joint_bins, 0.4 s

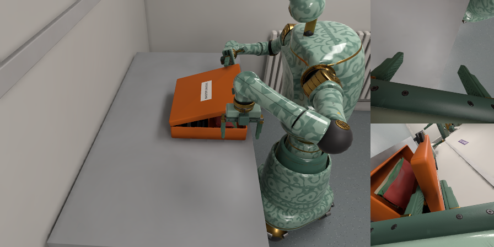R joints 16 55 -10 123 -64 60 21, 419 -155 161, 14 99 -5, 30 0 95, 33. L joints 136 83 -107 125 -122 125 -90, 390 376 181, 0 0 -100, -100 -2 0, 109. Torso joints 224. Base. Camera 501 1170 861, 8 -78 -62, -100 -8 -2

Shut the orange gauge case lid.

122 125 129 126 128 130 113 74 128 128 128 128 128 128 128 253 128 128 128 128
